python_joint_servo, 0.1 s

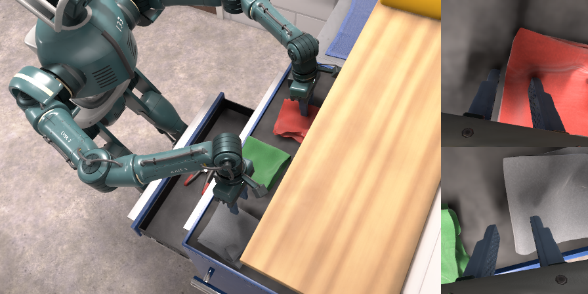R joints 94 21 -80 54 78 -100 32, 623 -196 440, 10 -11 -99, 0 -99 11, 37. L joints 94 20 -88 50 90 -85 35, 647 162 404, 15 -9 -98, 7 -99 10, 34. Torso joints 359. Base. Camera 886 -516 1417, -34 38 -86, 86 49 -12
right.servo_j([1.644, 0.359, -1.399, 0.945, 1.358, -1.745, 0.550])
right.gripper.move(0.037)
left.servo_j([1.635, 0.343, -1.530, 0.871, 1.577, -1.480, 0.605])
left.gripper.move(0.034)
torso.move(0.359)
base.move(0.000, 0.000, 0.000)

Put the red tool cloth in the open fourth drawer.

right.servo_j([1.645, 0.355, -1.399, 0.938, 1.358, -1.745, 0.547])
left.servo_j([1.626, 0.343, -1.530, 0.871, 1.579, -1.471, 0.604])
